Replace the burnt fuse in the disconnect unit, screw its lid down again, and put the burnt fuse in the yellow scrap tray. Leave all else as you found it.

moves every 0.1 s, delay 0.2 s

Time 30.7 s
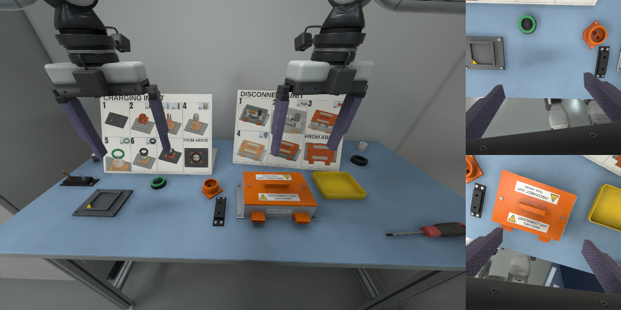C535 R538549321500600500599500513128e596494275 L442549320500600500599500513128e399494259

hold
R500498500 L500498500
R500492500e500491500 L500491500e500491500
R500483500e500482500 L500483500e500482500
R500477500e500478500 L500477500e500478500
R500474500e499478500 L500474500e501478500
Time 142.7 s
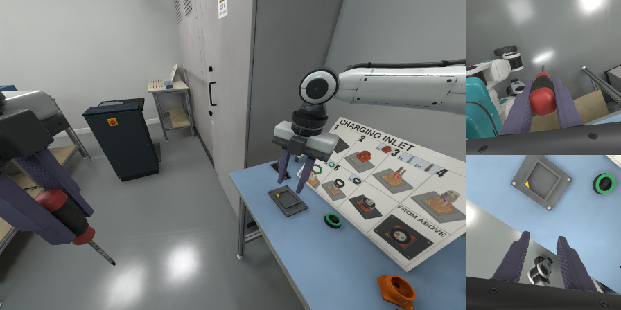C535 R538582325500600500575500433044e602512282 L439555278501600501491499600029e379494233

R501500500 B500500518
B500500512
R501500500 L501500501 B500500506
B504500502
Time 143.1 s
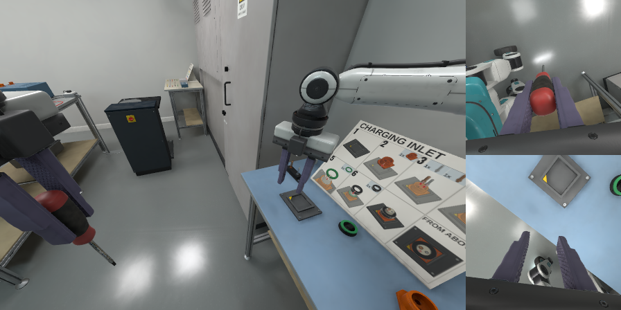C535 R538582325500600500575500433044e602512283 L439555278501600501491499600029e379494232

B515500501
B529500503
B541500505
B551500506
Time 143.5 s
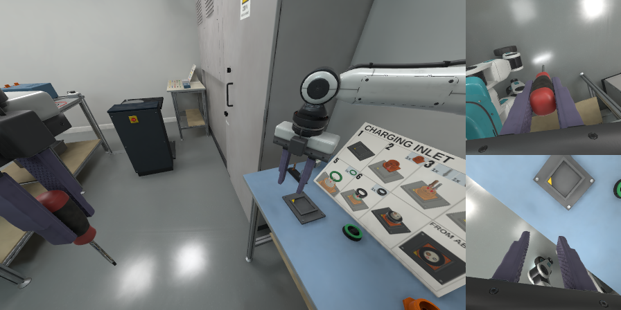C535 R538582325500600500575501433044e602512283 L439555279501600501491499600029e379494231

B557500506
B559500506
B558500506
L500499500 B552501506
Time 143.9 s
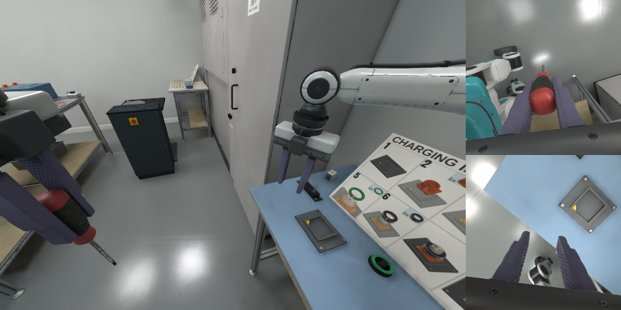C535 R538582325500600500575500433044e602512280 L439555278501600501491499600029e380494229

B543501505
B531500503
B518500502
hold
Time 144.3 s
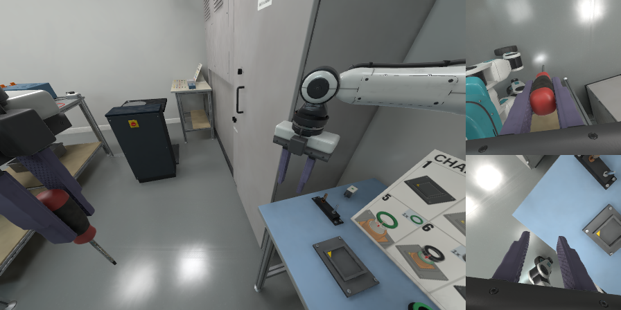C535 R539582325500600500575500433044e602512281 L439555278501600500491500600029e380494230

hold
hold
hold
hold
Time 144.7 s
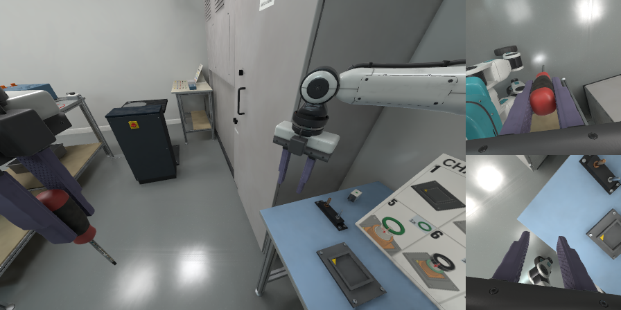C535 R538582325500600500575500433044e601512284 L439554279501600501491499600029e379494232

hold
hold
R516504505500500500510
R533509511
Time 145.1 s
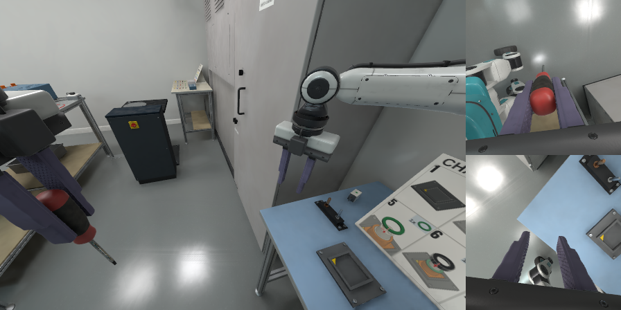C535 R538582325500600500575500433044e601512283 L439554279501600501491499600029e379494232

R546512515500499500500
R553514517
R556515518e522513483
R557515518e518510484
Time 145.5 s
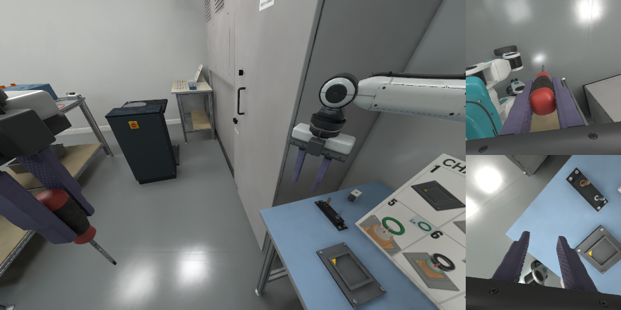C535 R554586330499600500575500434052e608517280 L439554279501600501491499600029e379494232

R557514518500499499500
R557515518
R557515518
R557514519501499500500
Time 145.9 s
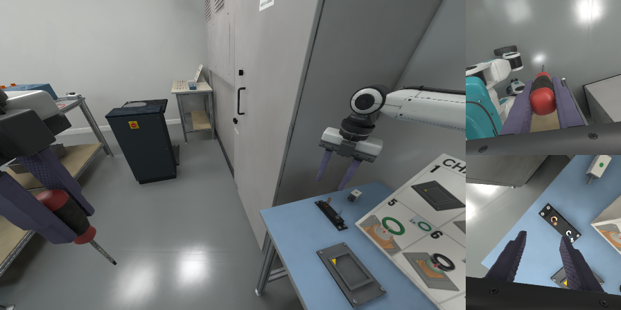C535 R579593338499600499576500435054e616523273 L439554279501600501491499600029e379494232

R556514519e502506499
R554514518501499499500
R545511515
R533508512
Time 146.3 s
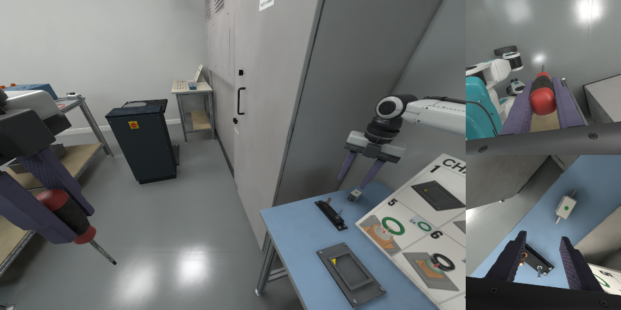C535 R605599345499600500576501436054e619527271 L439554279501600501491499600029e379494232

R517504507
hold
R500499501
hold
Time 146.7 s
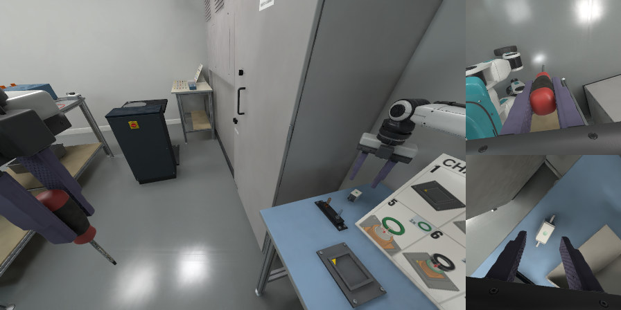C535 R617603349499600500577500436054e617530274 L439555279501600501491499600029e379494232

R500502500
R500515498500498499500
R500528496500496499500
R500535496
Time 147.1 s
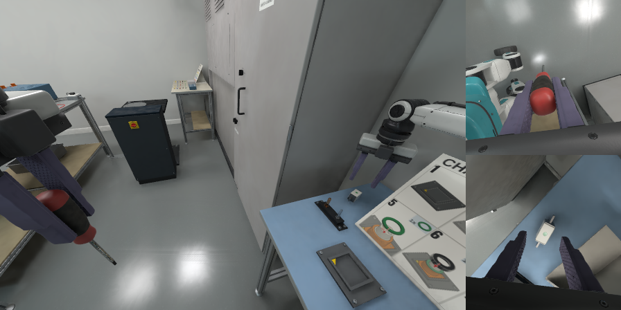C535 R617603349500600500577500436054e617530274 L439555279501600501491499600029e379494232

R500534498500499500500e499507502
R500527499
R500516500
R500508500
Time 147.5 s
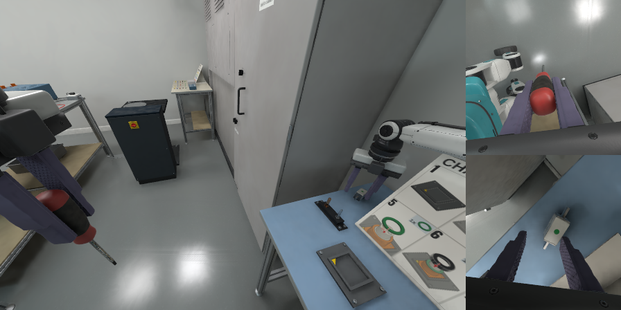C535 R617618348501600500579499439054e618534274 L439554279501600501491499600029e379494232

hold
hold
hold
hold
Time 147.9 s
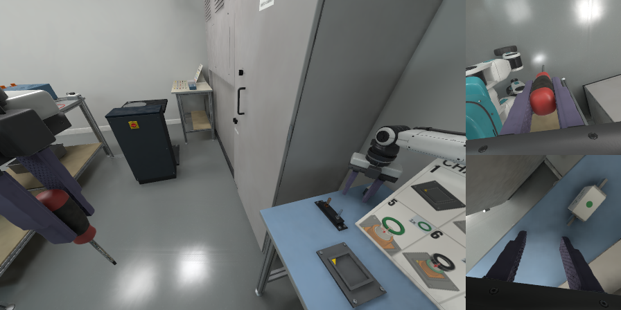C535 R617621348501600500579499439054e617535275 L439554279501600501491499600029e379494232

R500490500
R500478500
R500468500
R500464500
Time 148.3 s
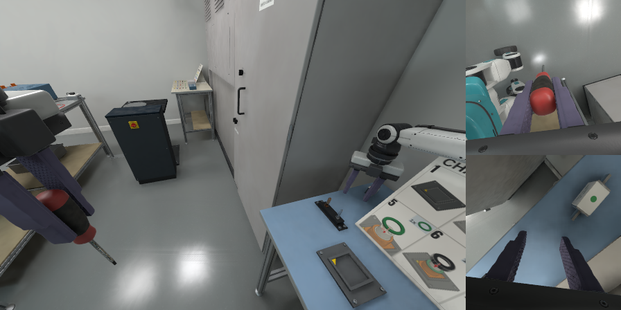C535 R617618348501600500579500439054e618535274 L439554279501600501491499600029e379494232

R499469500
R499478500
R500489500
hold
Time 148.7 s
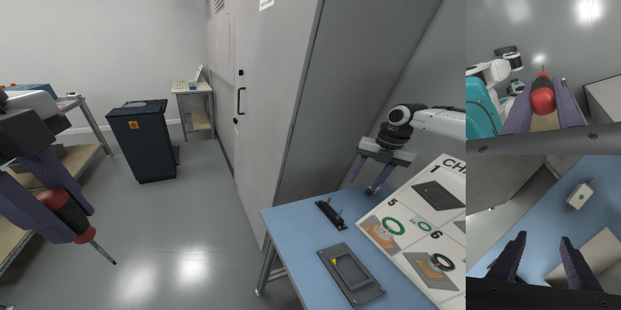C535 R617604348501600500579500439054e619531273 L439554279501600501491499600029e379494232

hold
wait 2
R486496497
R470492494e501493497
R458488492e500490497
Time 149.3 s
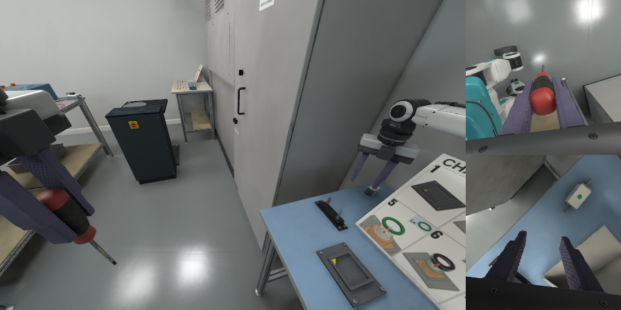C535 R617602348501600500579499439054e618530273 L439554279501600501491499600029e379494232

R450486490e498491500
R446486489e496491502
R446485488e493491506
R447485485e493490505
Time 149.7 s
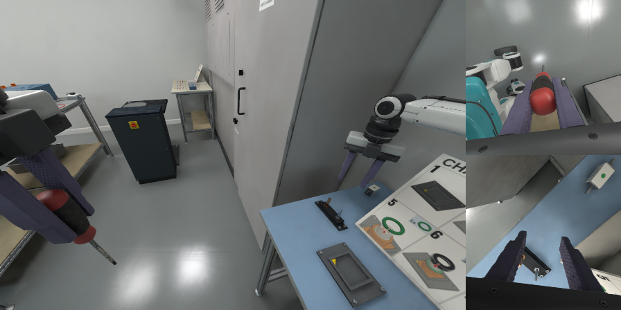C535 R600598344501600500579499439054e618526272 L439554279501600501491499600029e379494232

R448485481e492490506
R450486477e493490505
R452486473e493490504
R454486469e493489503
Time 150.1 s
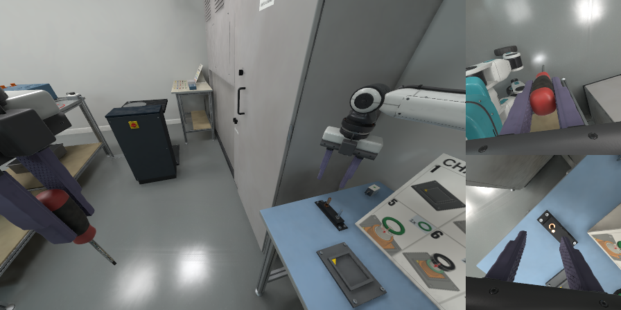C535 R576591338501600501579499439054e615522274 L439554279501600501491500600029e379494232

R457487465e494489502
R460487462e494489502
R462487459e492488502
R463488458e490486503
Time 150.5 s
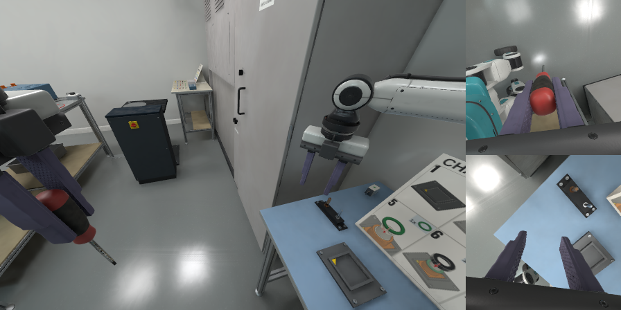C535 R555585324501600501579499439054e612517276 L439554279501600501491500600029e379494232

R464488458e488484504
R464488457e484483505
R465488458e481482506
R471490466e482484505
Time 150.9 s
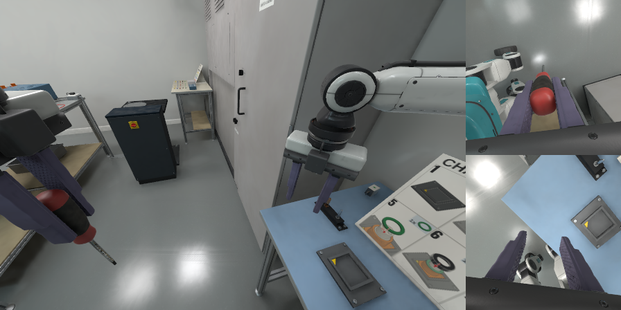C535 R539580306501600501579499439054e608510277 L439555279501600501491499600029e379494232

R479493476e486487503
R489497487e493494502
hold
hold
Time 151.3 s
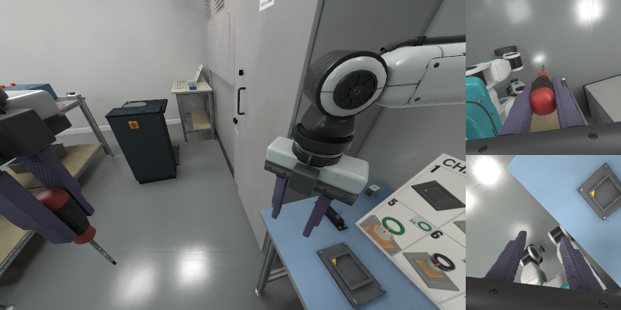C535 R527575291501600501579499439054e600503279 L439554279501600501491499600029e380494232

hold
B499500501
B499500510
B500500527
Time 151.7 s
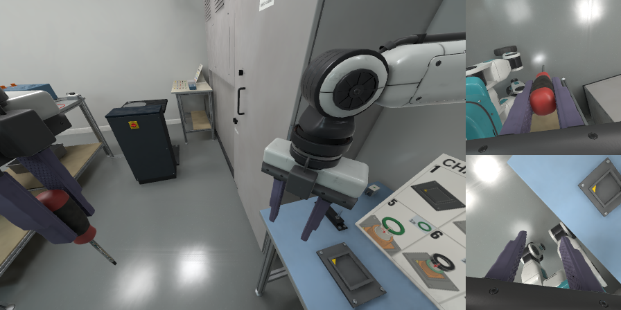C535 R526575290501600500579500439054e599503279 L439555279501600501491499600029e379494232

R499499500 B501500544
L498500500 B500500555
R499500500 B500500557
B500500551
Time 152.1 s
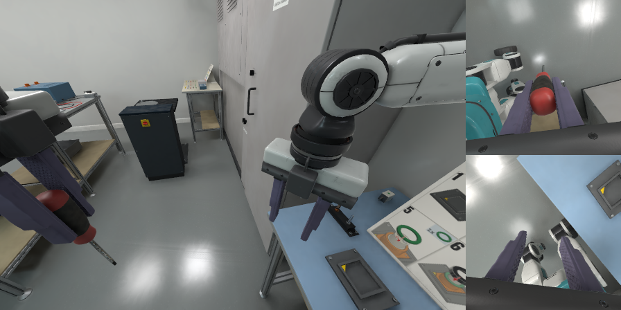C535 R525575290500600500579500439054e599503279 L439555279501600501491499600029e379494232

B500500538
B500500520
B504500505
R501500500 L502500500 B514500498
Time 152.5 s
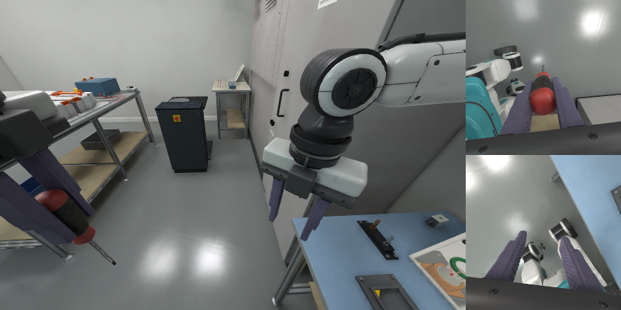C535 R525575290501600500579499439054e599503280 L439555278501600501491499600029e379494231

L501500502 B529500498
B542500500
B551500501
B557500501
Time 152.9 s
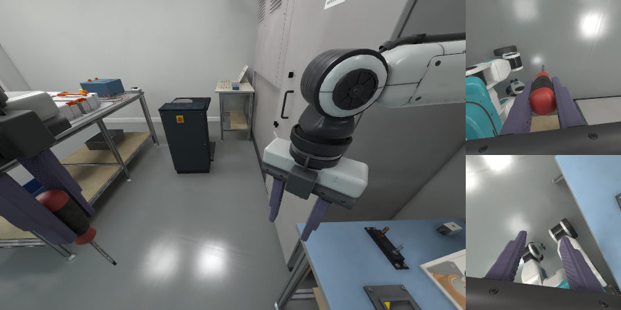C535 R525575291501600501579500439054e599503280 L439554279501600501491499600029e379494233

B559500501
B557500500
B551500500
B542500500
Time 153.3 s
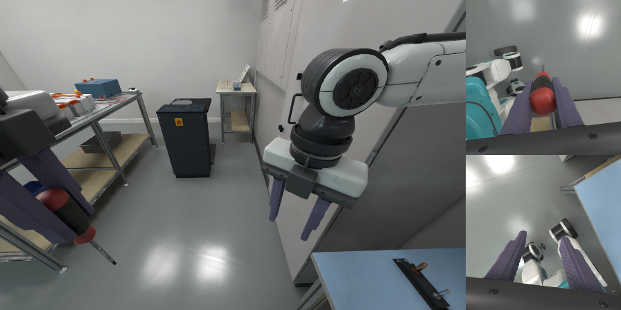C535 R525575290501600500579500439054e599503279 L439555279501600501491499600029e379494232

B530500500
B516500500
B504500496
B499500483
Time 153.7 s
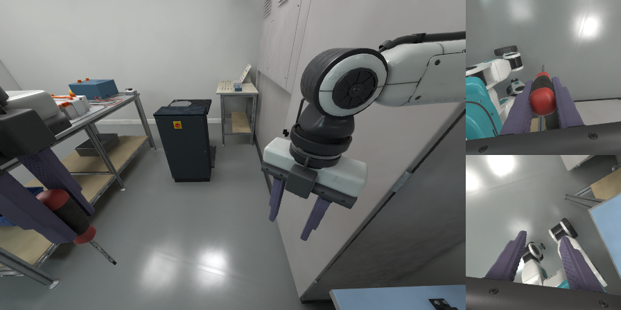C535 R525575290501600500579499439054e599503279 L439555278501600500491500600029e379494231

B499500465
R501500501 L501500501 B500500451
B501500446
R501500500 L501500500 B501500450
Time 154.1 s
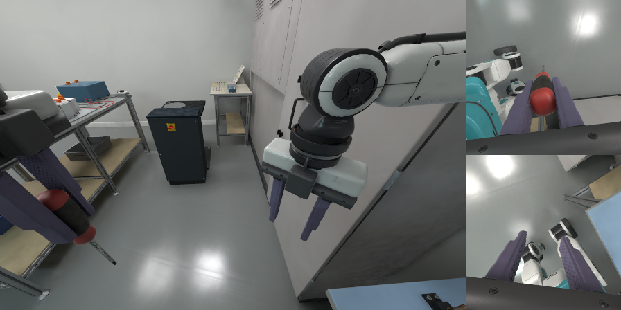C535 R525575290501600500579499439054e599503280 L439555279501600501491499600029e379494232

B500500462
B500500481
R499500499
L499500499
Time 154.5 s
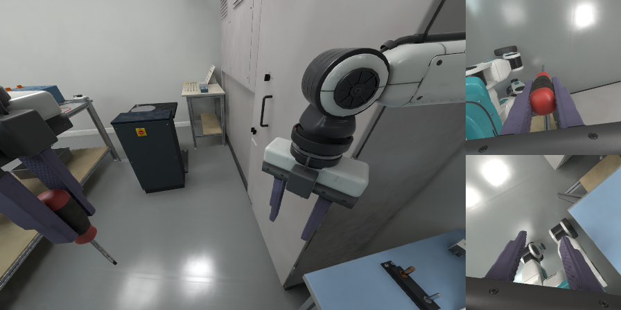C535 R526575290500600500579500439054e599503279 L439555279501600500491500600029e379494232

R499500500
L500499500
hold
hold
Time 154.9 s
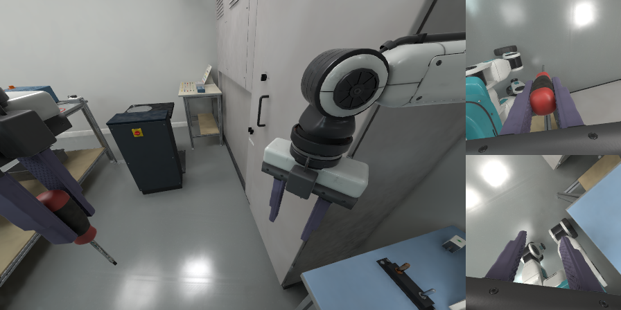C535 R525575290501600500579500439054e599503279 L439555278501600501491499600029e379494232

hold
Re501508505
Re502520511
Re501526514
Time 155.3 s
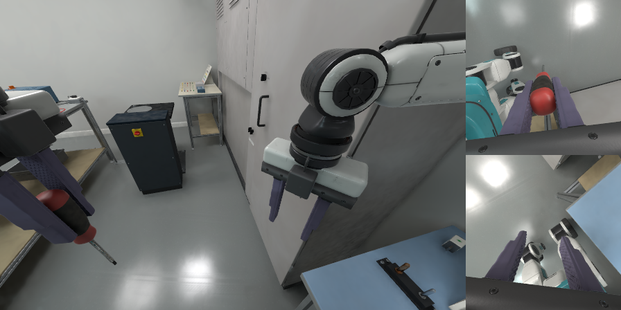C535 R525575290501600500579500439054e599503280 L439555279501600501491499600029e379494232

Re500527514
Re498527514
Re497529514
Re495528513
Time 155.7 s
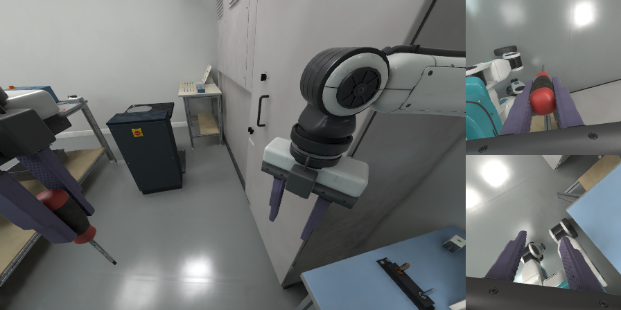C535 R525575290500600500579500439054e600513285 L439554279501600501491499600029e379494232

Re493528512
Re492528511
Re489529511
Re488528510
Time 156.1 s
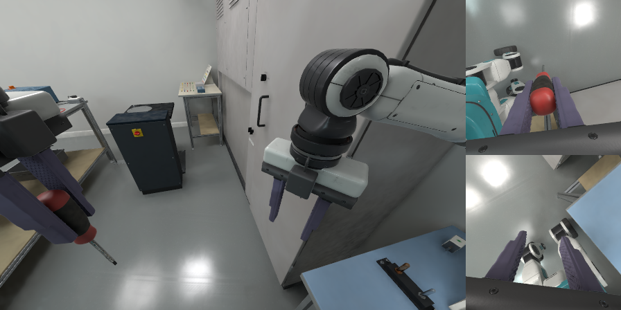C535 R525575290500600500579500439054e598526291 L439555279501600501491499600029e379494232

R502501500500501500506e489529508
R515503500499508500500e508522497
R532506499498517501500
R548508499498526501500
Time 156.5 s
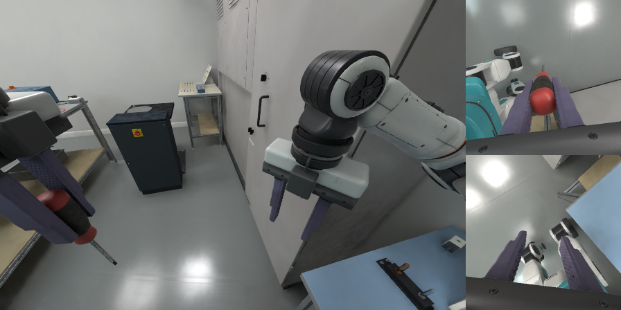C535 R527576290500600500578500437054e594539295 L439555279501600501491499600029e379494232

R557510499497531501500
R560510499496533501500
R561510499495533501500
R561510499495533500500
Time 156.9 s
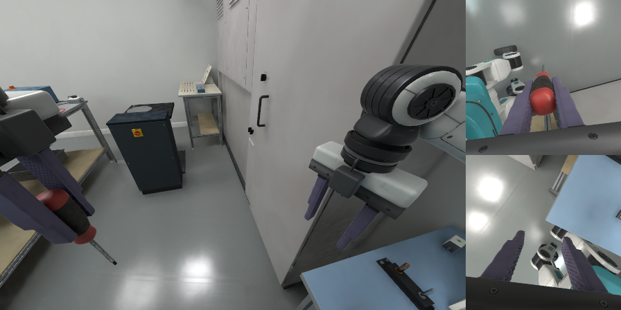C535 R548579290497600496546498411060e614543279 L439555279501600501491499600029e379494232

R561511499495533499500
R561511499495534499500
R561510499495534499500
R561510498494535498500
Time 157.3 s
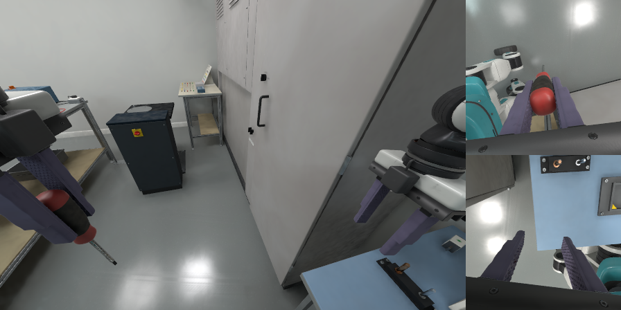C535 R575584289492599491496491401060e631541249 L439555279501600501491499600029e379494232

R561511498493536497500
R561513497492538496500e501494475
R560513496491541496500
R560514495490543495500
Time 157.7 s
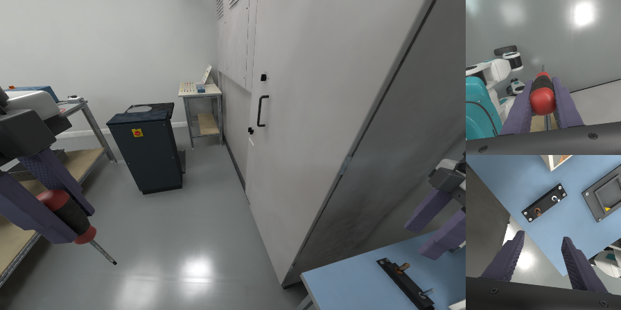C535 R603589288488598486444481419060e634535229 L439555279501600501491499600029e379494232

R557514494490542494500
R539510496493529495500
R519505499496514497500
R509503500497507498500
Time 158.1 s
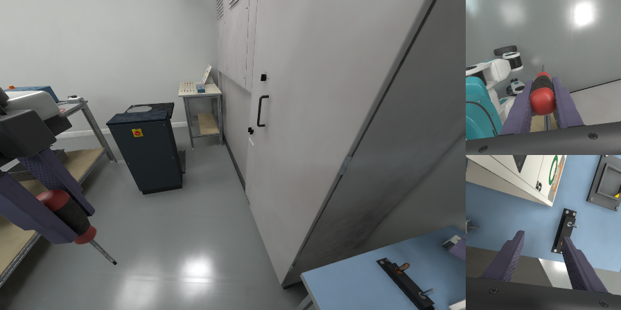C535 R628595285483597480407478471060e634533224 L439555279501600501491499600029e379494232

R507502500498506498500
R507502499499506498500
R508502499499507498500
R508502499498507499500
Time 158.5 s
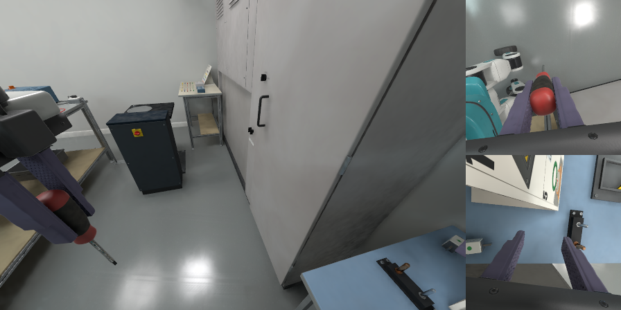C535 R633596285483596479404479484060e634533225 L439555279501600501491499600029e379494232

R508503499498506499500
R508503499498506499500
R508502499498506499500
R508502499498507499500
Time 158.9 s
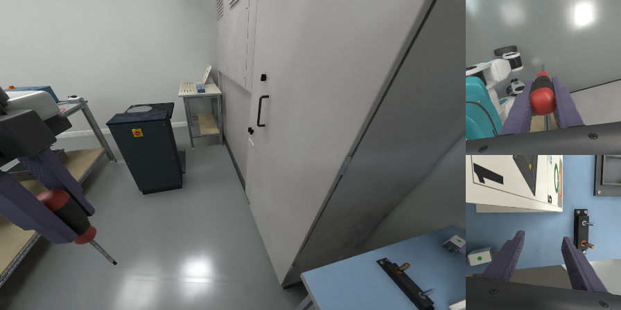C535 R636597284482596478402480495060e634533225 L439555279501600501491499600029e379494232

R508502499498507499500
R508503498498507499500e499492502
R509502498498507499500e497481502
R510502498498507498500e496475506
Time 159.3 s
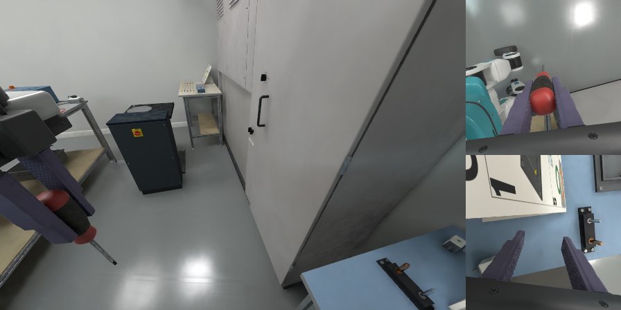C535 R640598284481595477402481505060e634533226 L439555279501600501491499600029e379494232

R510502499498508498500e495474509
R511503499498509498500e494475511
R512503499497509498500e494480514
R512503499497509498500e494483514
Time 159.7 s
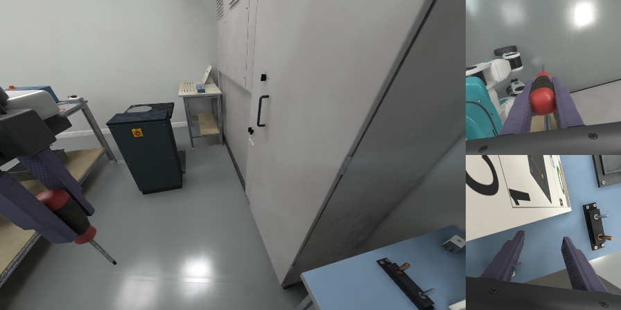C535 R644599283480595476403484518060e633524229 L439555279501600501491499600029e379494232

R512503498497509498500e494486514
R512503498497510498500e494489514
R512503498498510498500e494490514
R512503498498509498500e495492515
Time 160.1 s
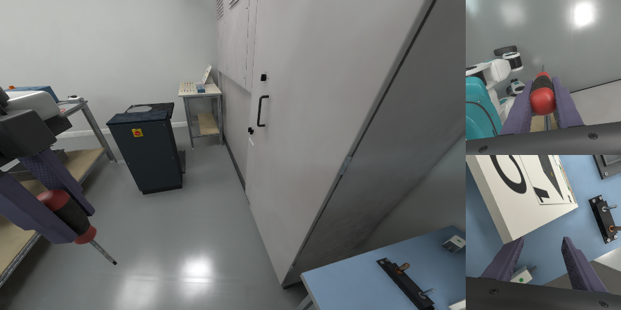C535 R650600282479594474406488532060e630516235 L439555279501600501491499600029e379494232

R512503498497509498500e495495516
R516504498496513497500e493496522
R522506497494518496500e491502532
R523505497494517496500e492508532
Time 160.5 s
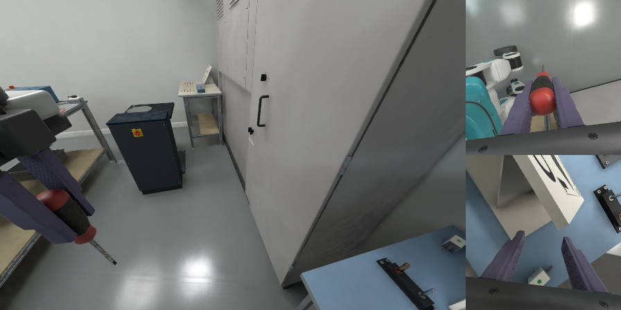C535 R655602281477594473412492547060e628513242 L439555279501600501491499600029e379494232

R514504498496509497500e495506518
Re498501505
hold
R500500500500500500500
